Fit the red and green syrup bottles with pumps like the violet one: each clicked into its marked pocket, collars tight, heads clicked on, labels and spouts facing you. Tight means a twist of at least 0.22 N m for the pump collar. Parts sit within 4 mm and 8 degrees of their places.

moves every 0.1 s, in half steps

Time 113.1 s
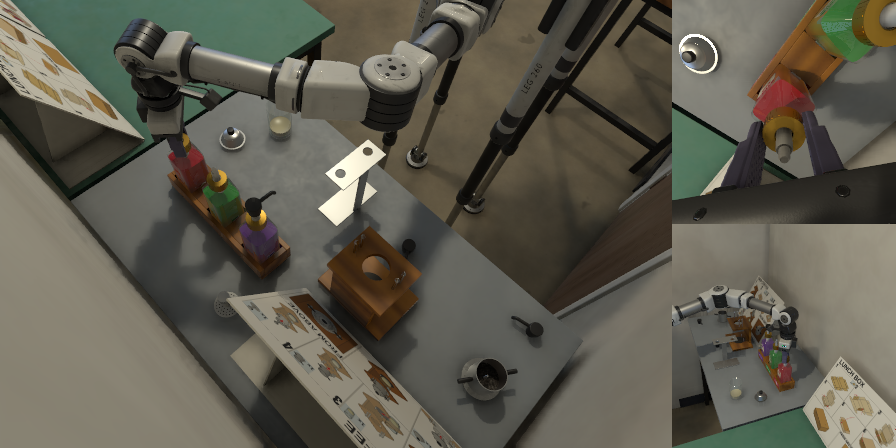C563 R443684380500600500502500400035e532630368

R500502500499610498500
R500502500500610500500
R500502500499610498500
R500502500499608498500
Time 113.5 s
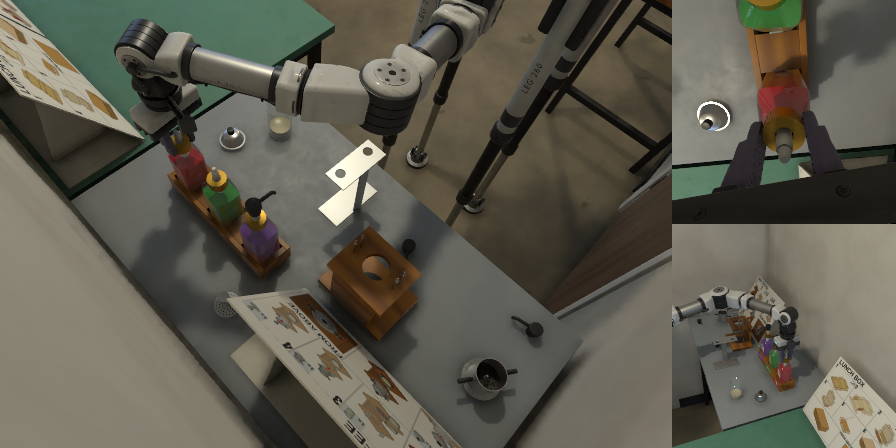C563 R443684380500600500431500427035e532632368

R500502500499608498500
R500502500499610498500
R500504500499610498500
R500504500499610498500
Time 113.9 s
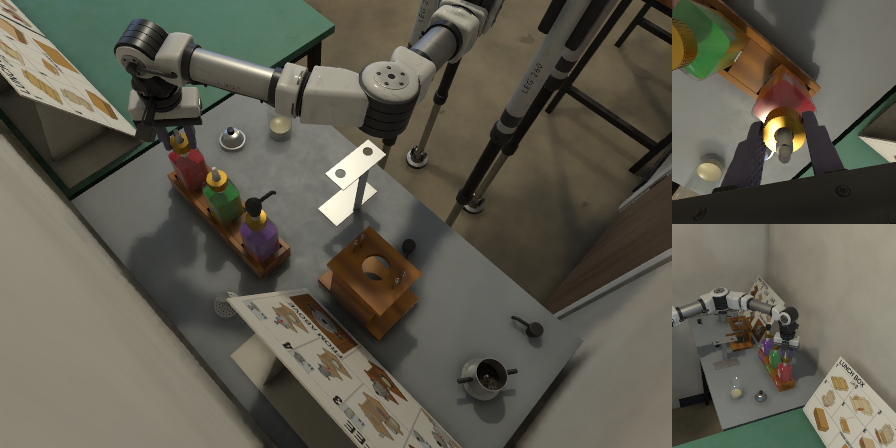C563 R443684380500600500400500496035e532633368

R500504500501610497500
R500504500501610497500
R501504502499610498500
R501504502499610498500
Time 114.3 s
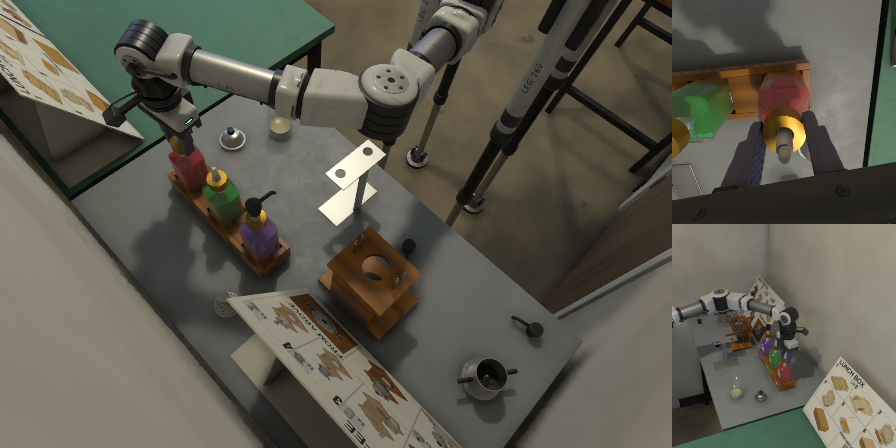C563 R443685380499600500427499568035e532634368

R501504502499610498500
R500504500501610497500
R502506499499602498500
R502506499499566498500
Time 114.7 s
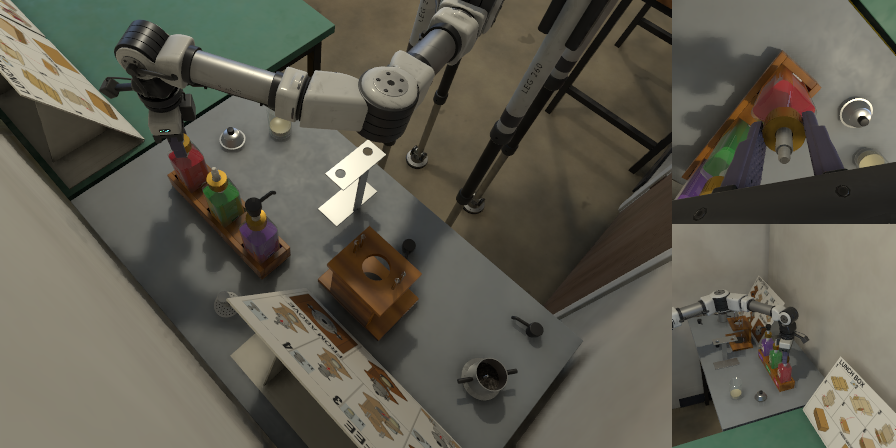C563 R443685380499600500491499600035e532635368

hold
R500504500499504498500
hold
R500504500499500498511
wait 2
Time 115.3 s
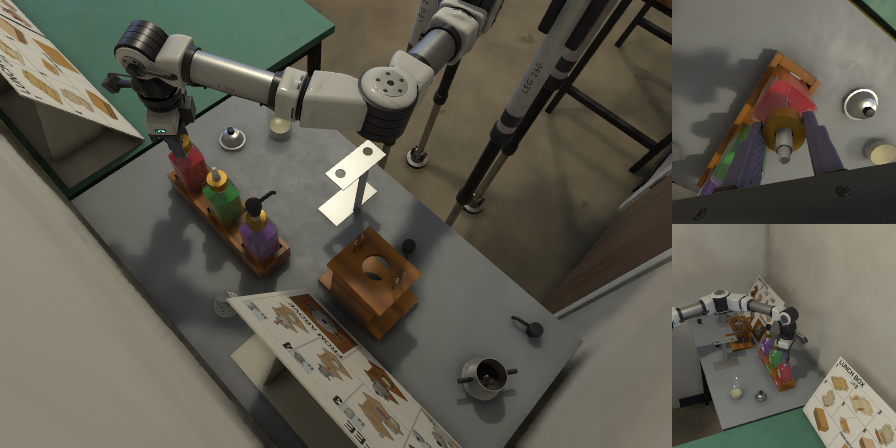C563 R443685380499600501496499600035e532635368

hold
hold
hold
R500500500500492500500
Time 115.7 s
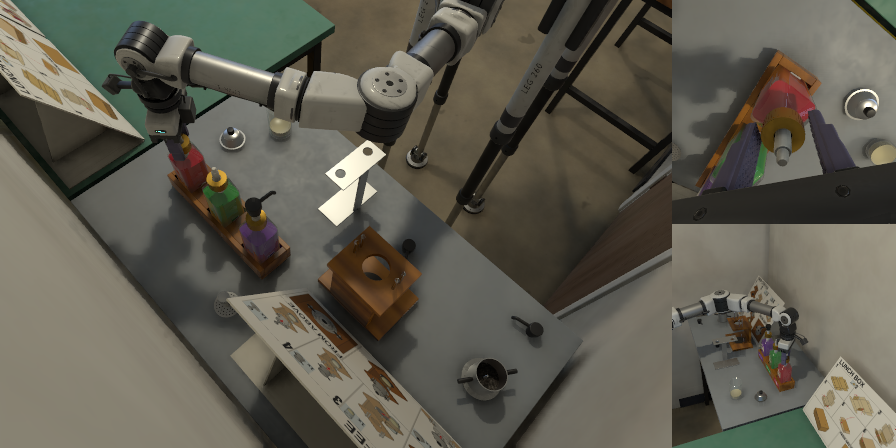C563 R443685380500600500496500600046e532636368

R500500500500456500500e502506499
R500500500500416500500
R500498500500394500500
R500498500498392501500
